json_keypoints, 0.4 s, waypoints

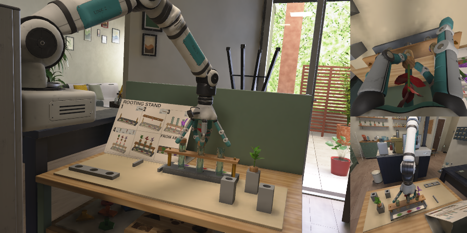R 671 -169 1018, 0 1 -100, 87 49 0, 26, tips 0 -20 146, 95 -31 143, 12 17 146, -13 17 146, -100 -32 140. Base. Camera -370 -660 1282, 85 51 -15, 52 -85 6
{"arm": {"points": [671.3, -170.3, 1137.7, 651.2, -180.4, 1017.6, 690.8, -157.9, 1017.7], "thumb": [0.0, -19.8, 146.0], "index": [95.1, -31.0, 143.1], "middle": [12.4, 17.1, 146.1], "ring": [-12.6, 17.3, 146.1], "little": [-99.8, -32.4, 140.1]}, "base": [0.0, 0.0, 0.000]}

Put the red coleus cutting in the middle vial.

{"arm": {"points": [671.2, -170.3, 1136.8, 649.3, -181.4, 1016.7, 692.4, -157.0, 1016.8], "thumb": [0.0, -22.0, 145.8], "index": [96.2, -31.0, 143.1], "middle": [13.6, 19.0, 146.5], "ring": [-14.2, 19.2, 146.4], "little": [-100.5, -32.6, 139.8]}, "base": [0.1, 0.1, 0.000]}
